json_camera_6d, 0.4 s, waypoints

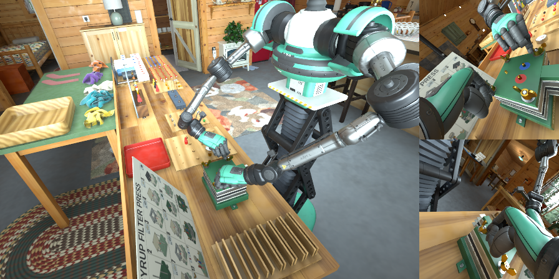R 61 74 933, 35 84 41, 82 -6 -57, 0, tips 21 44 80, 17 49 125, 6 43 75, -10 40 66, -22 39 60. L 50 168 805, -26 69 67, 86 48 -16, 0, tips 21 -43 80, 18 -45 123, 7 -44 74, -10 -40 66, -22 -38 60. Base. Camera 719, -5 -81 -58
{"right": {"position": [0.061, 0.074, 0.933], "rotation": [0.457, -0.534, 0.712, 0.818, -0.063, -0.572], "gripper": 0.000, "thumb": [0.021, 0.044, 0.080], "index": [0.017, 0.049, 0.125], "middle": [0.006, 0.043, 0.075], "ring": [-0.010, 0.040, 0.066], "little": [-0.022, 0.039, 0.060]}, "left": {"position": [0.050, 0.168, 0.805], "rotation": [0.435, -0.535, 0.724, 0.860, 0.484, -0.160], "gripper": 0.000, "thumb": [0.021, -0.043, 0.080], "index": [0.018, -0.045, 0.123], "middle": [0.007, -0.044, 0.074], "ring": [-0.010, -0.040, 0.066], "little": [-0.022, -0.038, 0.060]}, "base": [0.000, 0.000, 0.000]}

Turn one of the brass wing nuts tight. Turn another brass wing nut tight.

{"right": {"position": [0.063, 0.065, 0.946], "rotation": [0.638, -0.477, 0.605, 0.704, 0.043, -0.709], "gripper": 0.000, "thumb": [0.022, 0.044, 0.080], "index": [0.019, 0.037, 0.120], "middle": [0.006, 0.043, 0.074], "ring": [-0.010, 0.040, 0.066], "little": [-0.022, 0.039, 0.060]}, "left": {"position": [0.044, 0.168, 0.803], "rotation": [0.640, -0.465, 0.611, 0.736, 0.600, -0.314], "gripper": 0.000, "thumb": [0.022, -0.044, 0.080], "index": [0.016, -0.055, 0.127], "middle": [0.007, -0.044, 0.074], "ring": [-0.010, -0.040, 0.067], "little": [-0.022, -0.038, 0.060]}, "base": [0.000, 0.000, 0.000]}
